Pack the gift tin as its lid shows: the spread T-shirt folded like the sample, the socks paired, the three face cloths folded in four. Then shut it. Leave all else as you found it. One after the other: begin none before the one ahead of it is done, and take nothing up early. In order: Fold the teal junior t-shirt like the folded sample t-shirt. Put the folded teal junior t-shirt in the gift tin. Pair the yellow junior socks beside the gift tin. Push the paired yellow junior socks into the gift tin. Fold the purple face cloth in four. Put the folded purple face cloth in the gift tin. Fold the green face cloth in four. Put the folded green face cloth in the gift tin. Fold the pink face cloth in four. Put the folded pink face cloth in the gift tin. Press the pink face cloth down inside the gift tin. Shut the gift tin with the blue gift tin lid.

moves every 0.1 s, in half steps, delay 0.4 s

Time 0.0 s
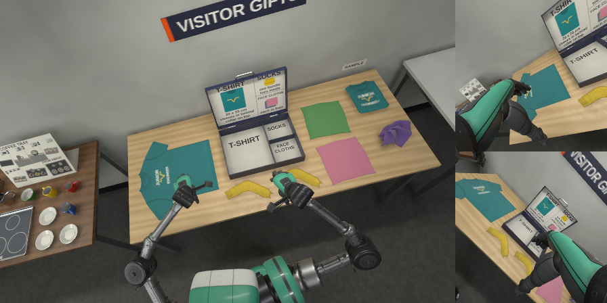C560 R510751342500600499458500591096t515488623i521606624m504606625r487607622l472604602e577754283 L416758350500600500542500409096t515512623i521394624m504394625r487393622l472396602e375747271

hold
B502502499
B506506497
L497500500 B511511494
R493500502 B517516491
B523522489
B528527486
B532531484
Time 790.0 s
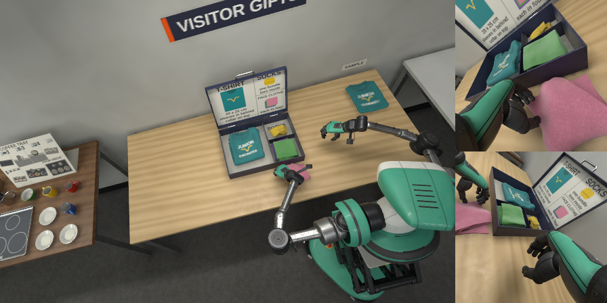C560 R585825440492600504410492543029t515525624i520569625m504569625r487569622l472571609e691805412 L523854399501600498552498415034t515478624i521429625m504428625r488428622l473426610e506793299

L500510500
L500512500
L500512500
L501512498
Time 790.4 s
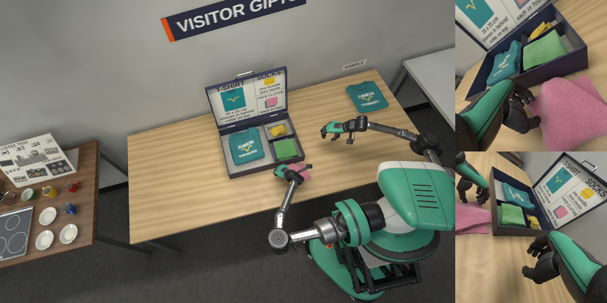C560 R585825440492600504410492543029t515525624i520569625m504569625r487569622l472571609e691805412 L523854399501600497553497415034t515478624i521429625m504428625r488428622l473426610e506793299

L501512498
L500508500
hold
Li500499500m500500501
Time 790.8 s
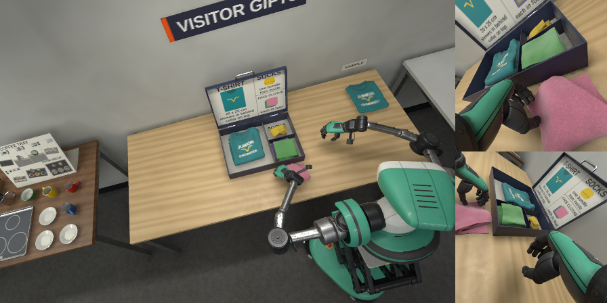C560 R585825440492600504410492543029t515525624i520569625m504569625r487569622l472571609e691805412 L523856399501600497553497415034t515478624i521429625m504428625r488428622l473426610e506793300

hold
Lt500497500i500501500m500502500r500503500l500501500
R500500500 Lt500495500i500503500m500505500r500506500l500503500
hold
Lt500496500i500503500m500505500r500506500l500504500
Lt500496500i500503500m500505500r500506500l500505500
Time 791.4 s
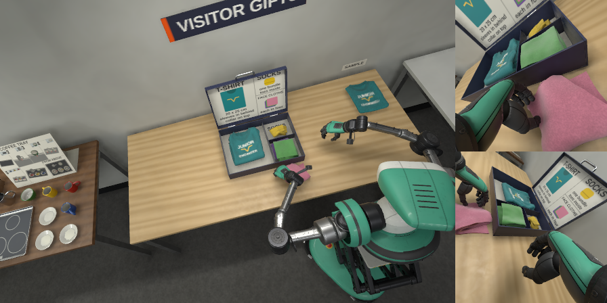C560 R586825439492600504410492543029t515525624i520569625m504569625r487569622l472571609e691805412 L523857399501600498553498415033t515477624i521429625m504429625r488429622l473426610e506793300

Lt500496500i500503501m500505500r500506500l500505500
Lt500495500i500503501m500505500r500506500l500506500
Lt500495500i500504500m500505500r500506500l500506500
Lt500495500i500506500m500505500r500506500l500506500
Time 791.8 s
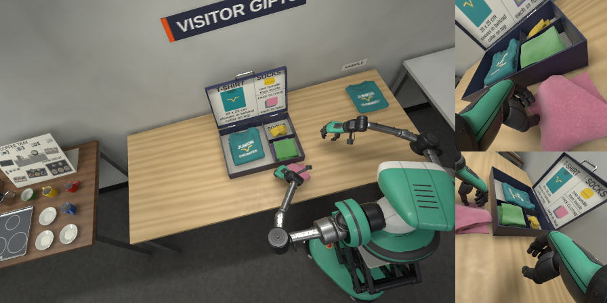C560 R586825439492600504410492543029t515525624i520569625m504569625r487569622l472571609e691805412 L523857399501600498553498415024t515473624i521433625m504435625r488436622l472431610e506793300

Lt500494500i500506500m500506500r500506500l500506499
Lt499494500i500505500m500506500r500506500l500506499
Lt499493499i500507499m500507499r500506499l500506500
Lt499492499i500507500m500508499r500505499
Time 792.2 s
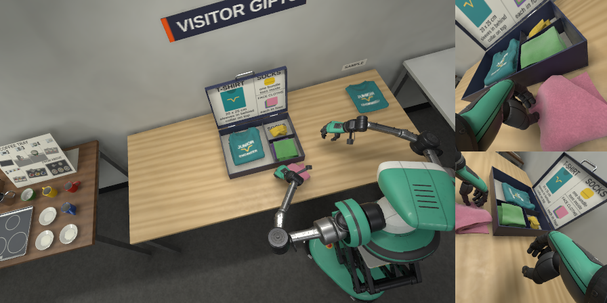C560 R586825439492600504410492543029t515525624i520569625m504569625r487569622l472571609e691805412 L523857399501600498553498415015t516469625i521437625m504439626r488444622l472438610e506793300

Lt500496499m500503499l500505500
Li500507499r500502500l500506500
Li500508498m501502498
Lt501483495i500509497m501508497
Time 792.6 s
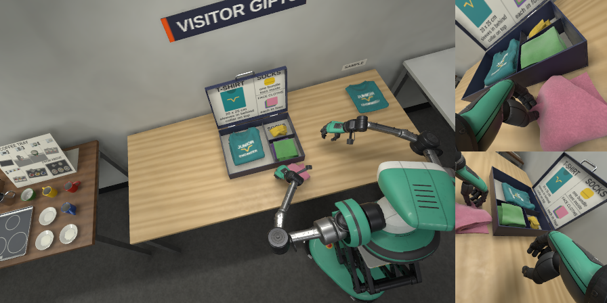C560 R586825439492600504410492543029t515525624i520569625m504569625r487569622l472571609e691805412 L523857399501600498553498415008t515466626i521443626m503443627r487451621l472446609e506793300

Lt502471489i499514494m501510496
Lt503463483i498518491m501512494
Lm501511495
hold
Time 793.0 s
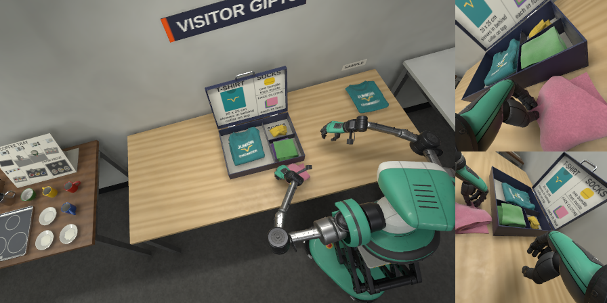C560 R586825439492600504410492543029t515525624i520569625m504569625r487569622l472571609e691805412 L523857399501600498553498415006t516467626i521446626m504444626r487453621l472451609e506793300

Li494516493
L501506498i493515493
hold
hold
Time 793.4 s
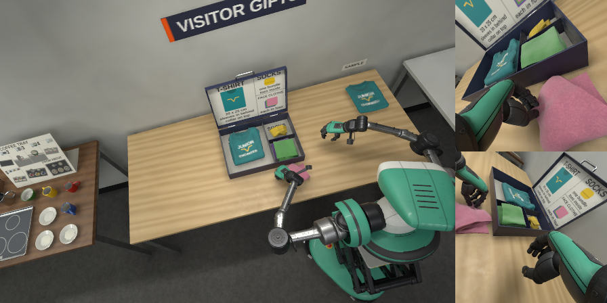C560 R586825439492600504410492543029t515525624i520569625m504569625r487569622l472571609e691805412 L523857399501600498553498415002t517464625i527449625m505445626r487453621l472451609e506793300

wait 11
L501502498
L501496498500502500500
L503486497500504500500
L503478497500504500500
L504472495500504500500
L505470497500506500500
L505468497500506500500
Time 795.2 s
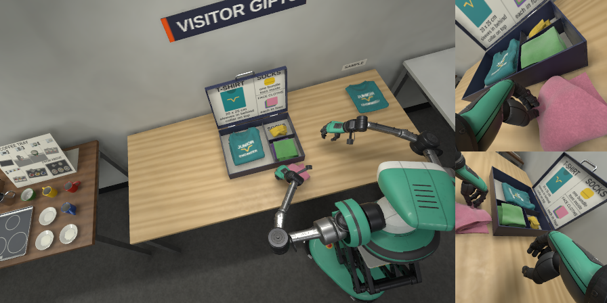C560 R586825440492600504410492543029t515525624i520569625m504569625r487569622l472571609e691805412 L523856399501600498552498415002t517464625i526449625m505445626r487453621l472451609e506793299

L505468497500506500500
L507470498498506499500
L508470496498508499500
L508470496496510499500
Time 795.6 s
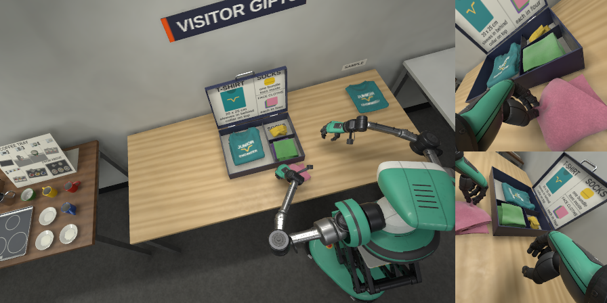C560 R586825439492600504410492543029t515525624i520569625m504569625r487569622l472571609e691805412 L524850398501600498549498413002t517464625i526449625m505446626r487453621l472451609e507792297

L510470498496510499500
L511470499496510499500
L513470497496510499500
L513472497497510497500
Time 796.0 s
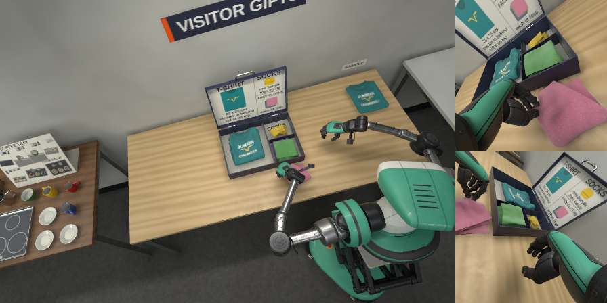C560 R585825440492600504410492543029t515525624i520569625m504569625r487569622l472571609e691805412 L525844397501600497544497410002t517464625i526449625m505446626r487453621l472451609e507792296

L513472497497510497500t502466484
L513476497496510499500
L511480499496508499500
L508486499497506497500
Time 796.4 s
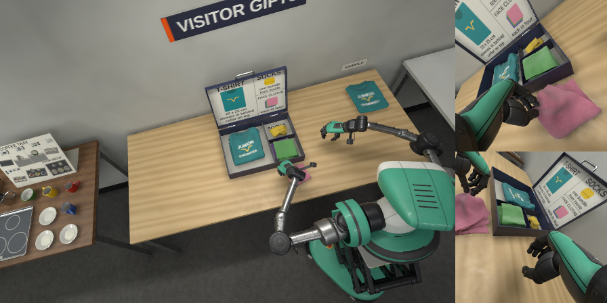C560 R586825440492600504410492543029t515525624i520569625m504569625r487569622l472571609e691805412 L528838397502600494538493408002t517464625i526449625m505446626r487453621l472451609e507791297

L506488499498504499500
hold
hold
hold
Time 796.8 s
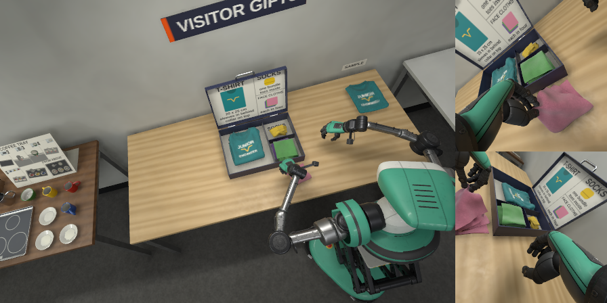C560 R586825440492600504410492543029t515525624i520569625m504569625r487569622l472571609e691805412 L530833396503600491532491406001t517464625i526449625m505446626r487453621l472451609e506791298

hold
L500498500
R510498501 L503492500500502500500
R523498504502498501500 L504484501
R536498507 L507474501500504500500
R545498509 L510466501500506500500
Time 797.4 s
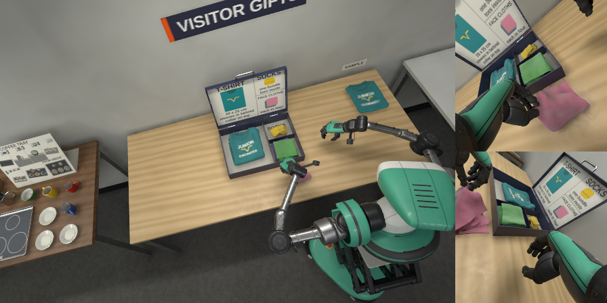C560 R586825440492600504410492543029t515525624i520569625m504569625r487569622l472571609e691805412 L531832396503600491531490405001t517464625i526449625m505446626r487453621l472451609e506791298

R552496509 L510460501500506500500
R555496509 L512460502500506500500
R556498508 L513460503500506500500
R553498508 L513460503500508500500
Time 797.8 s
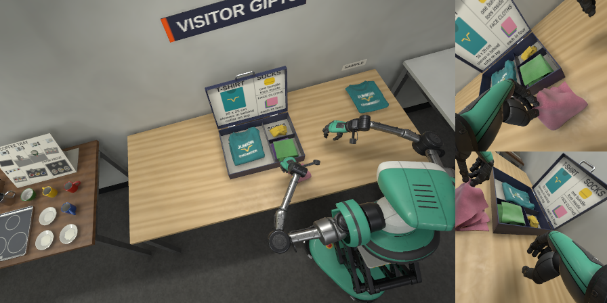C560 R591825441492600504410491542029t515525624i520569625m504569625r487569622l472571609e697806411 L532828397503600491529490405001t517464625i526449625m505446626r487453621l472451609e506791300

R550498508 L514462502500510500500
R549498507502502501500 L514464502500512500500
R546496504502504504500 L517466504500516500500
R545496506502506504500 L517466504499520502500
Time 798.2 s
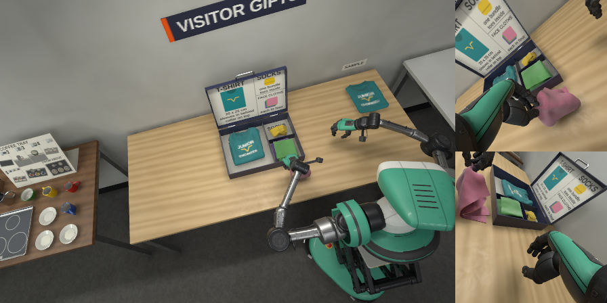C560 R602825443492600504410490542029t515525624i520569625m504569625r487569622l472571609e707807409 L534820397502600491524491403001t517464625i526449625m505446626r487453621l472451609e505790303

R545496506502506504500e544496479 L519468505500522500500
R543498505503506505500e545494477 L520470504500522500500
R541498503503506505500 L520470504500522500500
R540498502502506504500 L522472505498522499500
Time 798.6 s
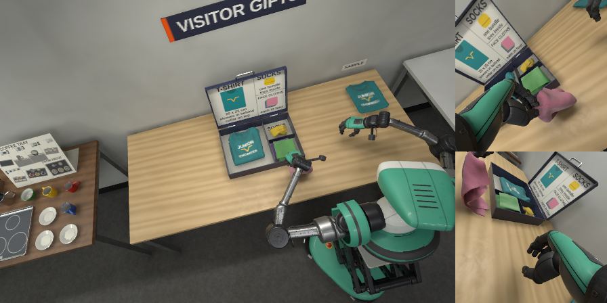C560 R612824444490599506411488544029t515525624i520569625m504569625r487569622l472571609e716808405 L538812398501600491514491401001t518464625i526448625m505446626r487453621l472451609e505789307

R537496502502506504500 L523472506500522500500
R537498502503506505500 L523474506500520500500
R531500500502504504500 L522478505500518500500
R524498499502504504500 L517482504500516500500
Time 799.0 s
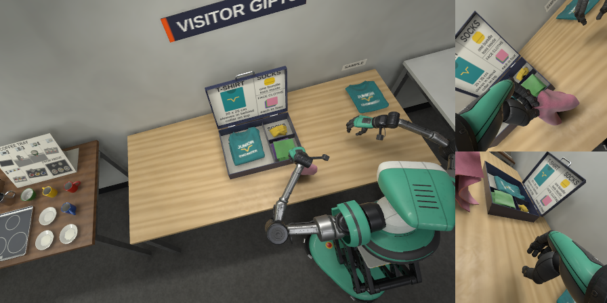C560 R621824445486599508414484548029t515525624i520569625m504569625r487569622l472571609e725807400 L542806399499600490498490400001t518464625i526448625m505446626r487453621l472451609e505788311

R516498500 L513488503500512500500
R512498502502502501500 L509492502500508500500
R507498501
L502498501500502500500
